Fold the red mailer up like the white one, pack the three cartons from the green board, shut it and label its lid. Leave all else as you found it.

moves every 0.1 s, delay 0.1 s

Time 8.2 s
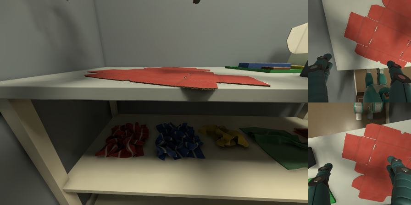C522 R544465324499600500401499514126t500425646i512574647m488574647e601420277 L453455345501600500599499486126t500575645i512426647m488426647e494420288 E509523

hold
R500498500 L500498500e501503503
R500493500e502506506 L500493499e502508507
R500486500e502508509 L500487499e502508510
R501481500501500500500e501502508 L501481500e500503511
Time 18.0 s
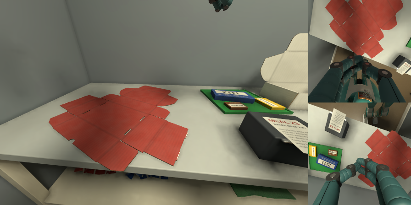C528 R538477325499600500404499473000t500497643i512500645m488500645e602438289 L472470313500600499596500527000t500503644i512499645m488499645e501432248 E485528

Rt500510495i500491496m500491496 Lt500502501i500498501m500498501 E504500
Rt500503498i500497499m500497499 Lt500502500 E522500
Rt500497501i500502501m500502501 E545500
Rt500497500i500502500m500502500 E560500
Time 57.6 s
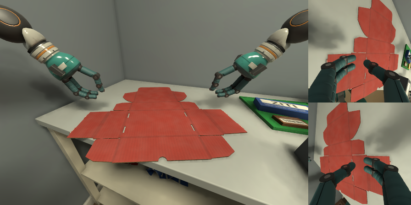C528 R561536344446581523584555503015t500483646i512515647m488515647e620485261 L448535340552581528584445504014t500516646i512485647m488484646e382486259 E500528

R497505514t500506500i500494500m500494500 L502506515t500495500i500505500m500505500
R497506514t500506500i500494500m500494500 L502505514t500495500i500505500m500505500
R496506514500501501500t500506500i500494500m500494500 L502505514t500495500i500505500m500505500
R497505515t500502499i500498499m500498499 L502506514501500499500t500495500i500505500m500505500
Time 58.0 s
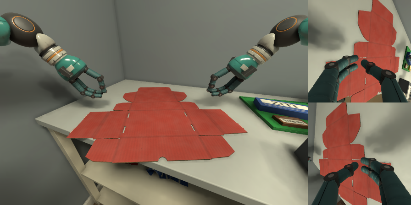C528 R560539350446581523583555503001t500491646i512509647m488509647e615487266 L449537346552581528583445504002t500510646i512491647m488490647e387488263 E500528

R497505515t500509496i500492497m500492497 L503506515t500496500i500505500m500505500
R497505511t500519489i500484492m500484492 L502505512t500497499i500503499m500503499
R499503505t500528482i500477487m500477487 Lt500487493i500511495m500510495
Rt500523486i500481490m500481490 L500500501500500500500t500476485i500519489m500518490
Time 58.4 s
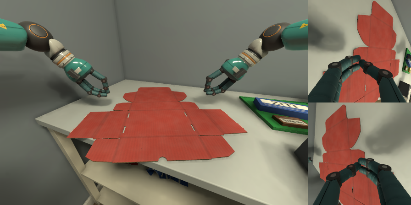C528 R558541355445580523583556503000t500497643i512503645m488503645e610488269 L450539352553580528583444503000t500506645i512495647m488495646e391489266 E500528

R500500500t500515491i500487493m500487493 Lt500472481i500522487m500522488
Rt500507496i500493497m500493497 Lt500480488i500516491m500516492
Rt500501499i500498499m500498499 Lt500488493i500510495m500510495
R499508500t500496501i500503501m500503501 L500508501t500496497i500505498m500504498
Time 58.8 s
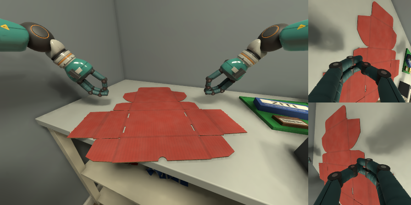C528 R558541356445580524583556503000t500498643i512502645m488502645e610488269 L450539352553580528583444503000t500499642i512499644m488498644e391489266 E500528

R498524502 L502524502t500502500i500500501m500499500
R498534503t500497501 L503535502t500504501i500498501m500497501
R498531503 L502532502i500498501
R498522501 L502521502m500498501
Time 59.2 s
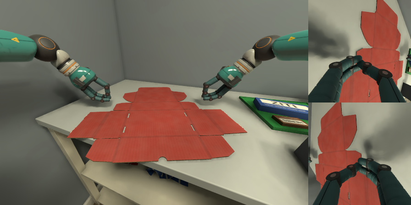C528 R558551356445580523583556503000t500496643i512504646m488504646e607494270 L451550353553580528583444503000t500503643i512497646m488496645e394495267 E500528

R497515500 L502515500
R497509500t500499500 L503510500
R495505500 L506504500
R493502500 L507501500i500498500m500498501
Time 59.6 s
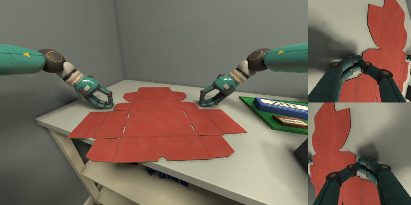C528 R556557357445580524583556503000t500495643i512504646m488504645e605496271 L452555353553580528583444503000t500504643i512497646m488497645e396497267 E500528

R492502499 L508502500
R493501499500500501500 L507502501
R496501500 L504501500t500502500m500497501
Ri500499500
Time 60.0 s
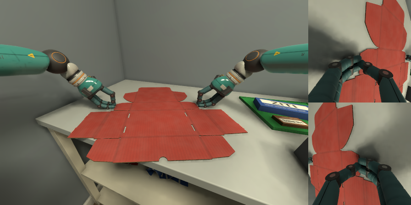C528 R554557357445580524583556503000t500495643i512504646m488503645e604497271 L455555353553580528583444503000t500504643i512496645m488497645e397498268 E500528

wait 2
R496502500 L504502500
R494502500 L507502500
R493502500
Li500500501
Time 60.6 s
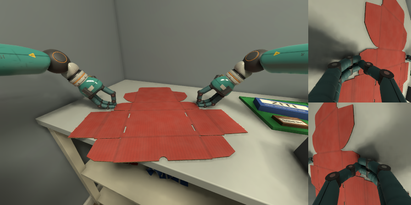C528 R554557357445580524583556503000t500495643i512504646m488504645e604496271 L455555354553580528583444503000t500505643i512495646m488494645e397497269 E500528

Ri500499500m500500501 Li500501500m500500501
Rm500499501 Lt500497499i500503499m500502500
Rt500500501 L505503500
R494500500500500503500t500501501 L506500500500500497500
R493496500500500505500 L507497500500500495500t500500501i500501500m500501501
R493493500500499508500t500501500m500498500 L506493500500500492500
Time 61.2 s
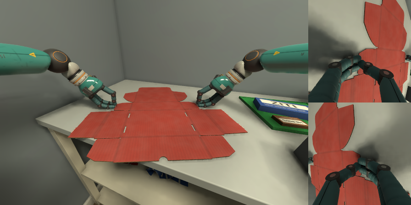C528 R553556356444579524582557502000t500495644i512504646m488506646e605497271 L455555353554579528582443504000t500504643i512496646m488493646e397498268 E500528

R494490501500499510500 L505490500501500490500
R495488501500500511500 L504488501501500489500m500507498
R495486500500500512500 L505486500501500488500t500497499i500503499m500511496
R494487499500500512500 L507487500500500488500
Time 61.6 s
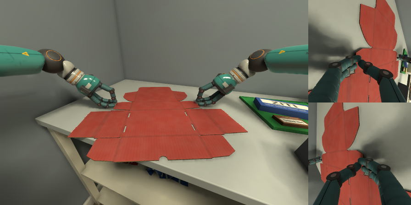C528 R553552357434572523574567503000t500495644i512504646m488512649e605498270 L456550353564572529574433503000t500505644i512495646m488487649e395500266 E500528

R492488499500500512500 L508487500500500488500t500499500i500502499m500510497
R488485500500500508500 L512486500500500492500
R482483499 L517484500
R478483499500500499500 L521484500500501501500
